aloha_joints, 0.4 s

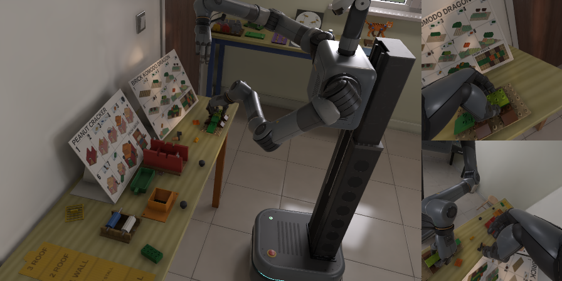R joints 74 66 -50 88 124 -86 -55, 578 -178 343, 1 0 -100, -12 99 0, 31, tips 17 23 124, 26 71 125, 6 70 124, -13 40 67. L joints 46 4 -72 82 10 -66 82, 501 -224 48, -4 -24 -97, -98 20 -1, 26, tips 17 -25 123, 25 -67 125, 6 -68 124, -14 -43 56. Torso joints 660. Camera 424 1286 977, 5 -81 -59, -99 -12 7
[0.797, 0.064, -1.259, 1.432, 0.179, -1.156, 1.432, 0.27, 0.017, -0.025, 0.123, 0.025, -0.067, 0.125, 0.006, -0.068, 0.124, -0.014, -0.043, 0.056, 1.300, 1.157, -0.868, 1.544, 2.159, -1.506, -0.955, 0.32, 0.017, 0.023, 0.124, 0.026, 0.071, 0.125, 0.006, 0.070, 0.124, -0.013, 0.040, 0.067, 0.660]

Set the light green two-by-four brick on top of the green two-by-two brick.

[0.789, 0.057, -1.268, 1.405, 0.170, -1.134, 1.436, 0.11, 0.019, -0.053, 0.113, 0.024, -0.052, 0.120, 0.006, -0.054, 0.119, -0.013, -0.043, 0.056, 1.300, 1.153, -0.869, 1.536, 2.159, -1.508, -0.959, 0.32, 0.017, 0.023, 0.124, 0.026, 0.071, 0.124, 0.006, 0.069, 0.124, -0.013, 0.040, 0.066, 0.660]
